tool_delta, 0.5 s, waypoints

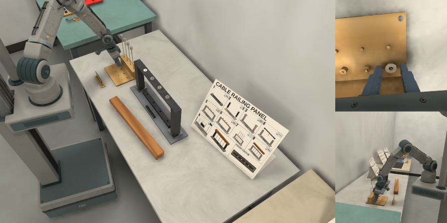R -326 1187 1384, 15 98 9, -52 0 86, 32. Base. Camera 1220, 0 77 63, 100 0 0

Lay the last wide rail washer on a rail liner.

R501500502500500500482 B500500500
